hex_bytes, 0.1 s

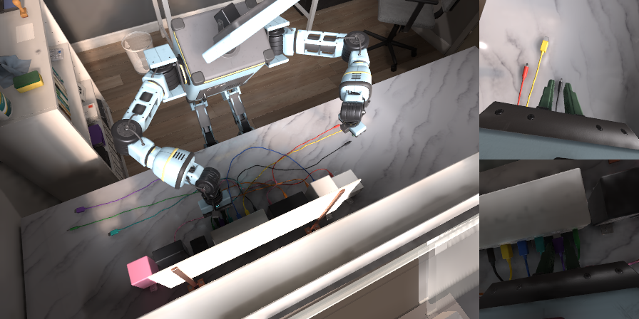R -73 1028 321, 17 91 -38, -91 -1 -42, 19. L 485 984 706, 37 90 21, 50 0 -87, 19. Base. Camera 1069, 0 87 50, 100 0 0

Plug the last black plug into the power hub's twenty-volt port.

800800800800800800FFF800800800800800800D2E800800800
